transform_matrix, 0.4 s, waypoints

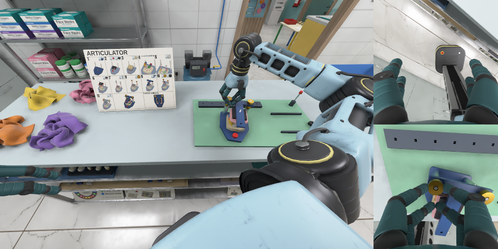R 399 -463 130, -1 0 -100, -51 -86 0, 22, tips 18 -19 131, 19 19 131, -19 6 128, -19 -9 128. L 350 216 214, 0 0 -100, 0 -100 0, 112, tips 19 66 131, 19 -66 131, -19 -66 131, -19 66 131. Base. Head -33 50. Camera 117 -43 513, 54 -35 -76, -55 -84 0
right matrix: 0.862 -0.508 -0.005 0.399 -0.508 -0.862 -0.002 -0.463 -0.003 0.004 -1.000 0.130; gripper: 0.022; thumb: 0.018 -0.019 0.131; index: 0.019 0.019 0.131; middle: -0.019 0.006 0.128; ring: -0.019 -0.009 0.128
left matrix: 1.000 0.001 -0.003 0.350 0.001 -1.000 0.000 0.216 -0.003 0.000 -1.000 0.214; gripper: 0.112; thumb: 0.019 0.066 0.131; index: 0.019 -0.066 0.131; middle: -0.019 -0.066 0.131; ring: -0.019 0.066 0.131
base: 0.000 0.000 0.000
head: -0.580 0.868

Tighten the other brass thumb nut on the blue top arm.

right matrix: -0.035 -0.999 0.000 0.415 -0.999 0.035 0.001 -0.453 -0.001 0.000 -1.000 0.130; gripper: 0.007; thumb: 0.018 -0.012 0.129; index: 0.019 0.008 0.128; middle: -0.019 0.008 0.128; ring: -0.019 -0.011 0.129
left matrix: 1.000 0.001 -0.003 0.350 0.001 -1.000 -0.001 0.216 -0.003 0.001 -1.000 0.214
